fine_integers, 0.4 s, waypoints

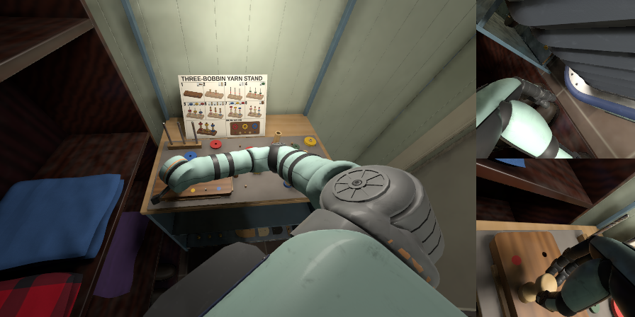R 446 -54 914, 0 0 -100, 100 2 0, 18, tips 13 24 104, 18 56 105, 3 53 105. L 39 247 466, -25 13 -96, -85 44 28, 81, tips 13 10 103, 18 -89 104, 3 -90 105. Base. Head -36 48. Camera 86 -46 1435, 50 -39 -77, -58 -81 4
44580,-5357,91355,-21915,-22452,-40,1768,1271,2414,10424,1798,5564,10528,339,5320,10475,3932,24662,46647,15411,-25380,-3669,8060,1272,1037,10330,1780,-8903,10426,342,-8952,10525,0,0,0,-6206,8364

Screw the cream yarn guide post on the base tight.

44688,-5252,91286,-18759,-25203,-35,2299,1219,2097,10444,1731,5856,10532,336,5612,10478,3933,24661,46655,15411,-25378,-3671,8060,1268,1031,10331,1784,-8903,10426,339,-8952,10525,6,-1,-2,-6199,8362
